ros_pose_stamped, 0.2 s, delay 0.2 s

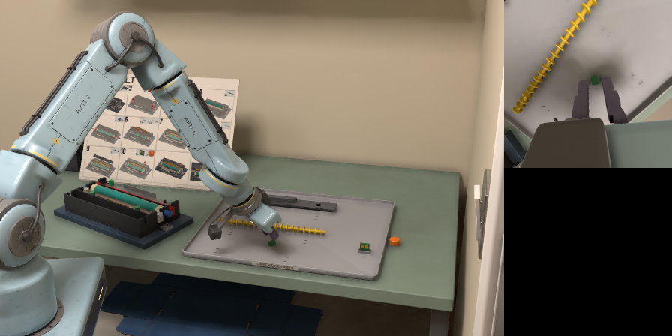R 521 317 821, 46 29 -84, 53 -85 0, 19. Base. Camera 447 -1078 1529, 3 93 -37, 100 -4 -2
pose: {position: {x: 0.5214, y: 0.3169, z: 0.8213}, orientation: {x: -0.922, y: -0.265, z: -0.271, w: 0.079}}
gripper: {position: 0.0192}
base: {forward: 0.0000, left: 0.0000, turn_left: 0.000}

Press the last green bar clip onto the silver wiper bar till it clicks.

pose: {position: {x: 0.5233, y: 0.3144, z: 0.8002}, orientation: {x: -0.920, y: -0.268, z: -0.274, w: 0.079}}
gripper: {position: 0.0186}
